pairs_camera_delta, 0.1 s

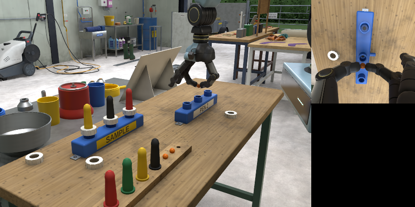R 172 -70 1213, 0 95 32, -85 -17 50, 11, tips 0 -19 158, 30 108 169, 0 15 160, -30 108 169. Base. Camera 425, 0 -95 -31

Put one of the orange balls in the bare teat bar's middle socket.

position x=+0 y=+10 z=+3 grip=-11 thumb thumb_x=+0 thumb_y=+2 thumb_z=-1 index index_x=+0 index_y=+0 index_z=+0 middle middle_x=+0 middle_y=-2 middle_z=-1 ring ring_x=+0 ring_y=+0 ring_z=+0 | base forward=+0 left=+0 turn_left=+0.0
